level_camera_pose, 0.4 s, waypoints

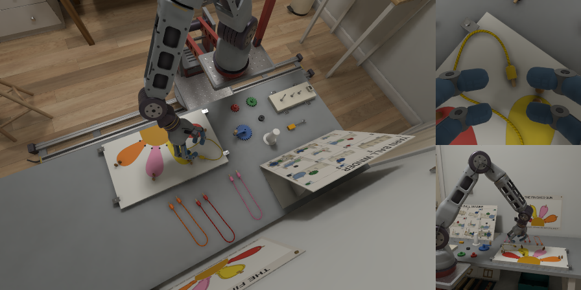R -19 703 237, 49 84 -25, -44 -1 -90, 32, tips 18 -24 131, 18 24 131, -18 24 131, -18 -24 130. Base. Camera 790, 8 94 34, 100 -9 0
R495676309549584475456499410032t500500500i500500500m500500500r500500500 B500500500

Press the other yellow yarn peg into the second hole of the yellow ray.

R508683304526596493474500404032t500501500m500501500r500499500
